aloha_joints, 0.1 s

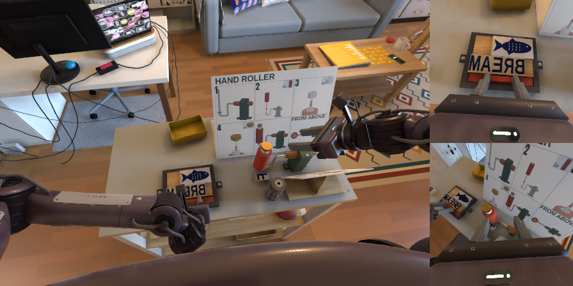R joints 107 106 -119 130 -43 1 -109, 422 -291 215, 51 44 -74, 64 -77 -1, 54. L joints 54 28 -108 115 -43 -82 -31, 350 36 32, 63 0 -78, 0 -100 0, 49. Torso joints 844. Base. Head -8 56. Camera 126 -12 692, 55 -8 -83, -14 -99 0
[0.936, 0.484, -1.891, 2.008, -0.759, -1.436, -0.534, 0.45, 1.865, 1.847, -2.081, 2.273, -0.743, 0.024, -1.899, 0.49, 0.844, 0.000, 0.000, 0.000, -0.140, 0.976]

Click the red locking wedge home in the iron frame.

[0.934, 0.486, -1.890, 2.018, -0.760, -1.450, -0.534, 0.60, 1.863, 1.848, -2.083, 2.274, -0.740, 0.023, -1.901, 0.49, 0.844, 0.000, 0.000, 0.000, -0.140, 0.976]
